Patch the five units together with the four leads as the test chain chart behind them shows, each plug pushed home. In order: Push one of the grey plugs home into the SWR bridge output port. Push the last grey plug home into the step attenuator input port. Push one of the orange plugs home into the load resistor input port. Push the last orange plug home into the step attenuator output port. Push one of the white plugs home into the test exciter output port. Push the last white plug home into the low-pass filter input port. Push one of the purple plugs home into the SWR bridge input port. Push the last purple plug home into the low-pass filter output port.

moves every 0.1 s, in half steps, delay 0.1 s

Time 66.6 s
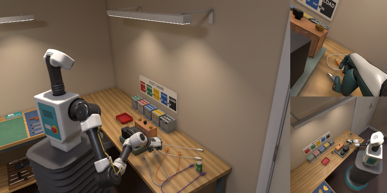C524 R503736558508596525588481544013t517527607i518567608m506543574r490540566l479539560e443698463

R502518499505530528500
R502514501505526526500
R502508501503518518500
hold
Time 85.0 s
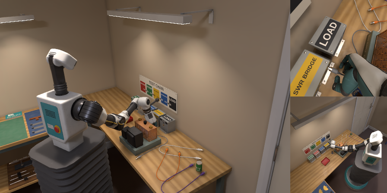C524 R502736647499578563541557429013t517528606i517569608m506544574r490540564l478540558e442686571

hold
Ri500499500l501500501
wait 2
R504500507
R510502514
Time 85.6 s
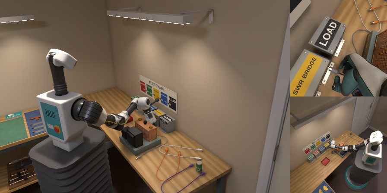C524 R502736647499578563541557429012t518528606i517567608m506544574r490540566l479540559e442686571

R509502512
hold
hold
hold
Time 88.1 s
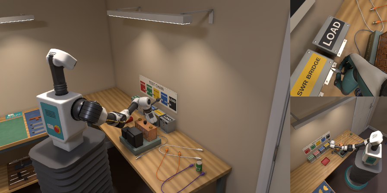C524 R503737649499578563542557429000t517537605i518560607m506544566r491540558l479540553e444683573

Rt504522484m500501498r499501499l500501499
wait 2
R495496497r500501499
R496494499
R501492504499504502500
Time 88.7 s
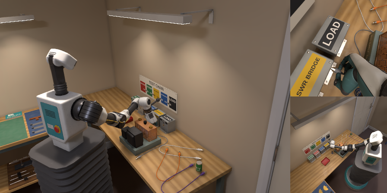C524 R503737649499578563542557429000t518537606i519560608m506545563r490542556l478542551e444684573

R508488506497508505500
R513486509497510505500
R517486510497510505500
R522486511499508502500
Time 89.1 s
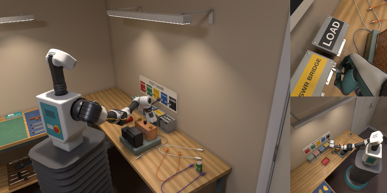C524 R503737650499579561537557427000t517537605i518560608m506545563r490542556l478542551e446680575

R524484512501506502500
hold
R517486510503500497500
R515486508503498495500
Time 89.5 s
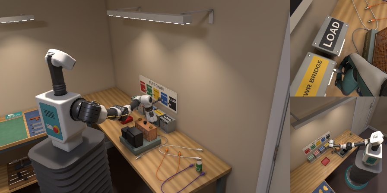C524 R504736650499580560532557424000t516538605i518560608m506545563r490542556l478542551e449674578

hold
hold
hold
R505492503506490492500
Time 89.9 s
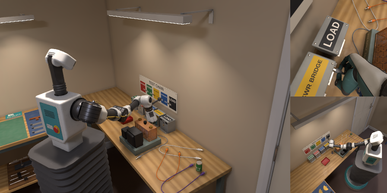C524 R504736650499580560533556424000t516538605i518560608m506545563r490542556l478542551e448675577

R497496497508484490500t504517489i504481488
R495496497506486492500t501506497i501493497
Rt499499500i500501500
R496492501t499497500i500503500
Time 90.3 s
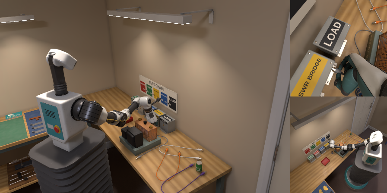C524 R504737650499578562541557429001t517537605i518561608m506545563r490542556l478542551e445682574

Rt499495500i500504500
hold
hold
hold
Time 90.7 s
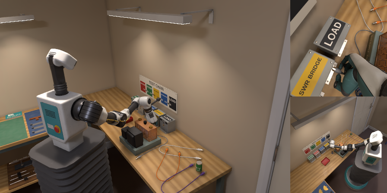C524 R504736650499578562541557429008t516532605i518565608m506545563r490542556l478542551e445682574

R498496499
R492498494
R487498489
R484498486t501499500m500499503r500499502l500499502
R484498486t501498501m500499506r500499504l500499503
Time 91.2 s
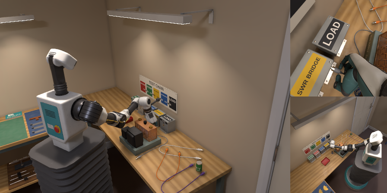C524 R503737649498578562541557429008t516532605i518565608m506545563r490542556l478542551e443684573

R489498489t501498501m500500507l501498505
Rt501498501m500500506r500499506l500499503
Rm500500505l500500503
R498496501m500499504r500499504l500500502
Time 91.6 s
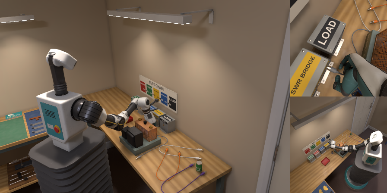C524 R501737647498578562541557429010t517530606i518565608m506544569r490541560l479540555e441687571

Rr500500502
R499496502r500500502l500500501
R501494504501500498500m500500501l500500501
R504494505t500505500i500495500l501499502
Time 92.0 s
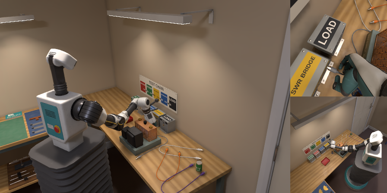C524 R501737647498578562541557429010t517529606i518565608m506543574r490540565l478540558e441687571

hold
R498496501i500495500
Ri501495500
Rt500501500i501494500
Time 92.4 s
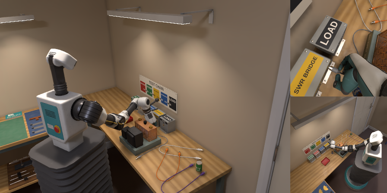C524 R502736648499578563542557430003t517534606i518561608m506543574r490540566l479539560e442686572

Rt500498500i500499499
Rt501502498i501495497m500500499r500500499l500500499
Rt501508496i502491495m500500497r500500497l500500497
Rt502513493i503487493
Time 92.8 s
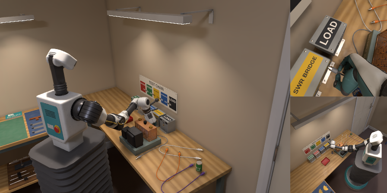C524 R501736648499578563542557430001t517534606i519557608m506543574r490540566l479539559e442686572

Rt501511494i502488493m500500497r500500497l501500497
Rt501512494m500500497r500500497l501501498
Rm500500497r500500497l501501498
Ri502487492m500500497r500500497l500500498
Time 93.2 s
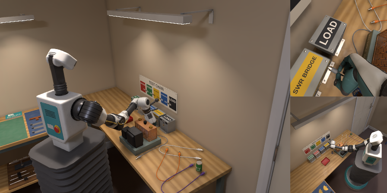C524 R501737648499578563542557430000t518537605i519555607m507543570r490540562l479540556e442686572

Rt501512493m500500497r500500497l500500498
hold
Rt501513493i502486492m500500497r500501498l500501498
hold
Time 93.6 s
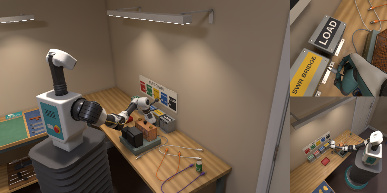C524 R501737647499578563542557429000t518537606i520555608m507543567r491540559l479540553e442686572

hold
R500494500500500500500i503486491m500501498r499501499l500501499
R502494499
R504494501499504502500
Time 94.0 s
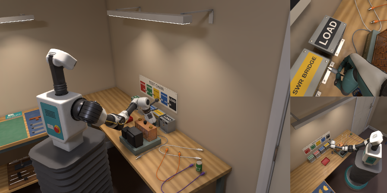C524 R501737647499578563541557429000t517537606i519555608m507544564r490541558l479541552e442686572

R509492504499506502500t502514492m500501499r500501499
R514490507497508503500
R517488508497508503500
R522486511
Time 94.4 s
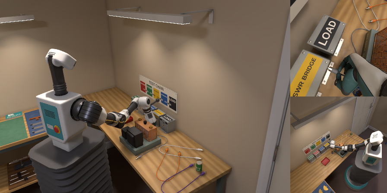C524 R502737648499579561537557426000t516538606i519555608m507545562r490542556l478542551e443684573

R525484510
R525486510
R526486512
R526486512503500497500
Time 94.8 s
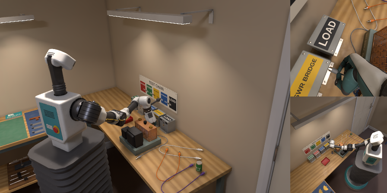C524 R502736648499580560535557425000t516538606i519555609m507545562r490542556l478542551e445681575

hold
hold
hold
R513492509503498495500
R508496506505494495500
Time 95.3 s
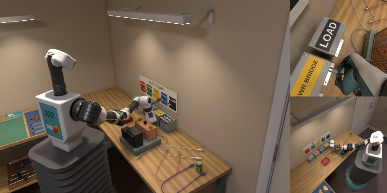C524 R503736648499580560535557425000t516539606i518556609m507545562r490542556l478542551e446680575

R501498502504490493500
R494500500504490493500
R491500498503492495500
R491500498r500501499
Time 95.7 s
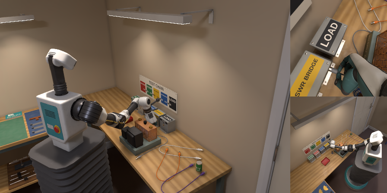C524 R503736648499578562540557429000t517538606i519555609m507545562r490542556l478542551e443685572

Rt502507495i502491493m500499503r500500501l500499501
Rt501497499i500502497m500498507r500499504l501497503
Rt500490501i499510499m500500508r500498508l501498507
Rt499489502i498512500m500500508r500499505
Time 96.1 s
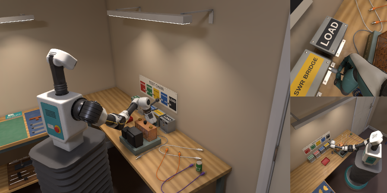C524 R502737648499578563542557430000t518537605i519556607m507543567r490541559l479540553e442686572

Ri499509501l500500504
Rt500497500m500499504r500500502
Rl500500502
Ri500499500r500500502
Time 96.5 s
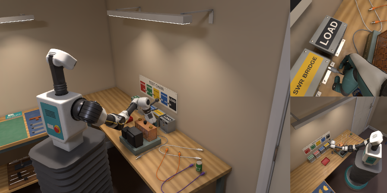C524 R502737648499578563542557430013t517527607i517567607m507544573r490540563l479539558e442686572

Rr500500502
hold
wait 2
R496468501507488504500
R496440501515474508500
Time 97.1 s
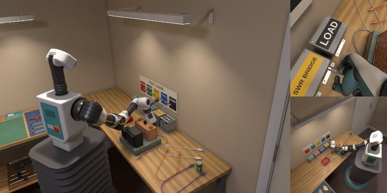C524 R502737648499578563542557430012t518528606i517566607m507543575r490540566l479539560e442686572

R498424499519466507500
R498426494520462505500
R499432490519462503500
R500434485519462501500
